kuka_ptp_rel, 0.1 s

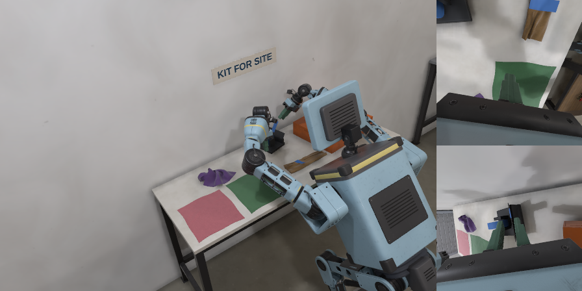R joints 140 15 -74 44 -75 76 -155, 748 -72 155, 31 57 -76, 19 -82 -54, 22. L joints 153 27 -93 74 -65 111 -45, 565 179 139, -16 2 -99, -98 10 16, 0. Torso joints 217. Base. Camera -668 1016 1213, 75 -34 -56, -49 -86 -13

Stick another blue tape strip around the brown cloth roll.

R: PTP_REL {A1 0.00, A2 -0.20, A3 -0.01, A4 -0.34, A5 0.00, A6 0.01, A7 -0.16}
L: PTP_REL {A1 -0.02, A2 0.04, A3 0.00, A4 -0.01, A5 -0.01, A6 -0.01, A7 -0.05}
